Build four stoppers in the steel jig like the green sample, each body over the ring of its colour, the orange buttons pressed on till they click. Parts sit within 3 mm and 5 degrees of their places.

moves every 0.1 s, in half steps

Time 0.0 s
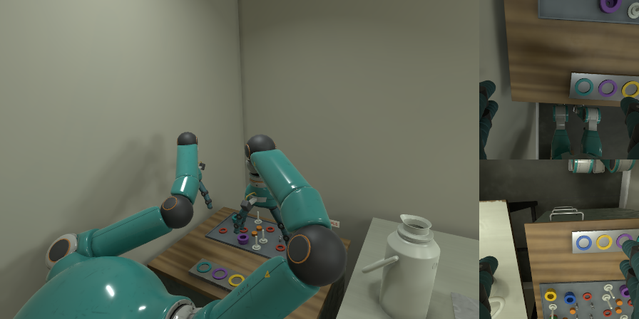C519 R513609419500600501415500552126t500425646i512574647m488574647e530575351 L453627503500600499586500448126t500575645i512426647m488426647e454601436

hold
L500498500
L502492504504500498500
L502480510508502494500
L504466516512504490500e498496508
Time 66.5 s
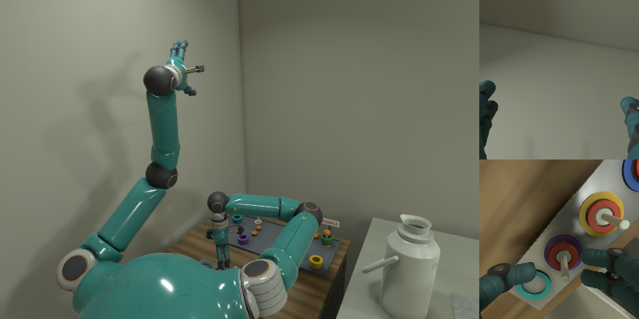C519 R480668472499600500521500402042t500470628i512529631m488529631e554623463 L462505488513491599515599507126t500575645i512426647m488426647e441580456

R571450546500490500500
R580466552500490498500
R582476556500490498500t500500501
R584484557500490500500
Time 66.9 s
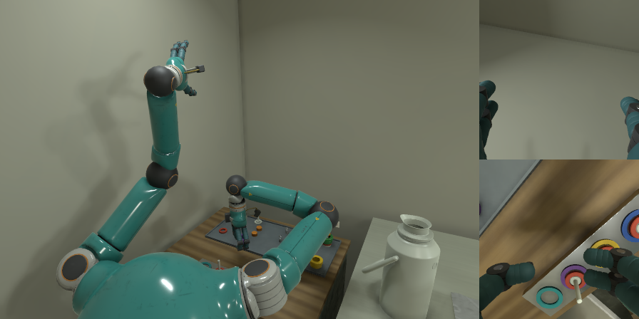C519 R497660483499600500528500404045t500469629i512530631m488531631e564620455 L462505488514491599515599507126t500575645i512426647m488426647e441580457

R584490557500490500500
R584496557500490498500
R584500557502490498500
R586504557502490500500
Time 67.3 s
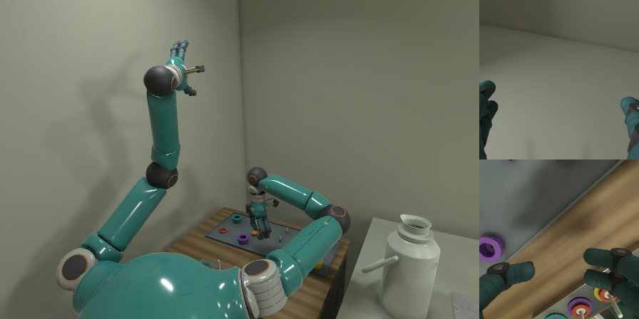C519 R516658495499600499535500406045t500469630i512530631m488531631e571621448 L462505488514491599515599507126t500575645i512426647m488426647e441580456

R584506557502490500500
R584508559500488498500
R584510557500488498500
R584514557502490498500
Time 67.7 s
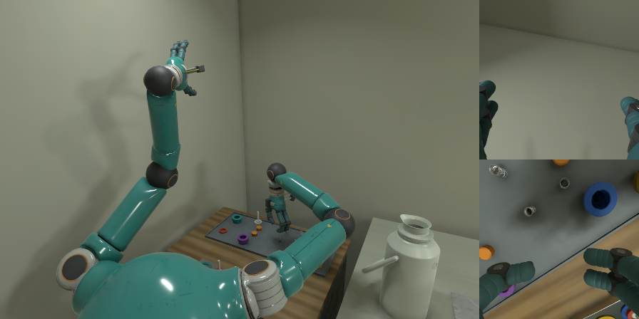C519 R534660507499600499543500410045t500469630i512530631m488531631e573622446 L462505488513491599515599507126t500575645i512426647m488426647e441580456

R584514557502490498500
R584516557502490500500
R582518556502490500500
R580522554500490498500
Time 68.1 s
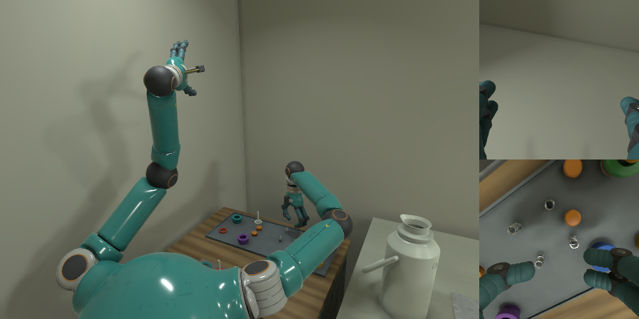C519 R551663517499600500548500412045t500469630i512530631m488531631e571624449 L462505488513491599515599507126t500575645i512426647m488426647e441580456

R573522550500488498500
R557520540502490498500
R537518527502492498500
R520510517
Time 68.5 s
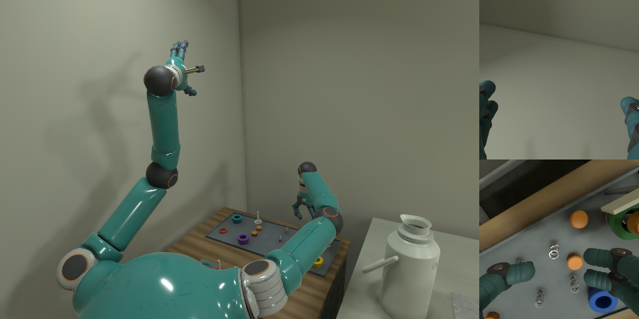C519 R566668527499600499555500416045t500469630i512530631m488531631e565625454 L462505488513491599515599507126t500575645i512426647m488426647e441580456

R506502506
hold
hold
B500500501
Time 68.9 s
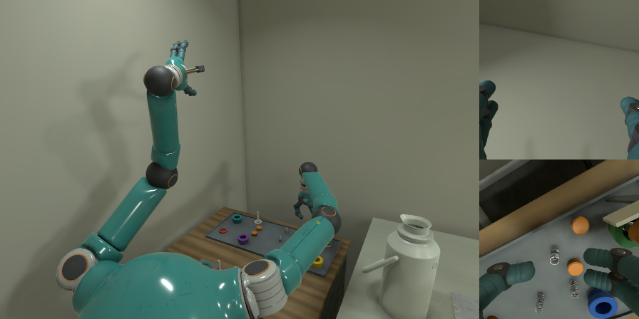C519 R567668527500600500555500417045t500469630i512530631m488531631e565625455 L462505488513491599515599507126t500575645i512426647m488426647e441580456

B502502510
B505506527
B508509544
B510511556
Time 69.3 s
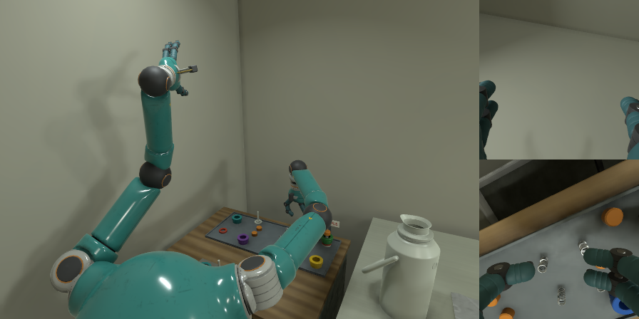C519 R557668535499600500560500420045t500469630i512530631m488531631e557625465 L456505490508491599514599508126t500575645i512426647m488426647e433580458

B511512560
B511512557
B509510546
B505506529
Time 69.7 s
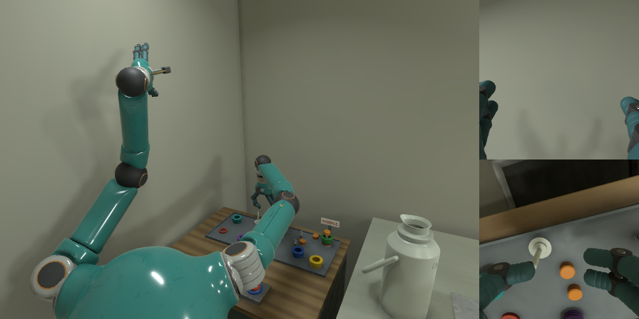C519 R523668556500600499572500431045t500469630i512530631m488531631e536625487 L430505495491491599513599510126t500575645i512426647m488426647e415580459

hold
hold
hold
hold
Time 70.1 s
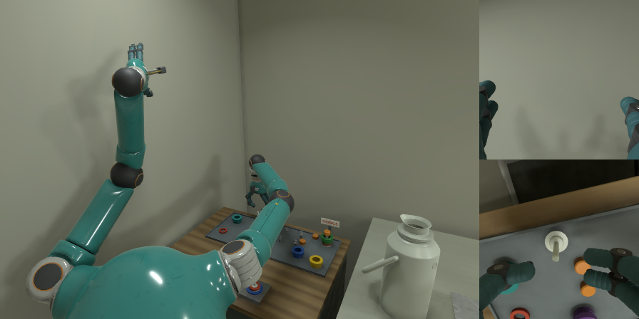C519 R517668559500600500575500433045t500469630i512530631m488531631e534625488 L426505495488491599512599511126t500575645i512426647m488426647e413580459

hold
hold
hold
R498524502
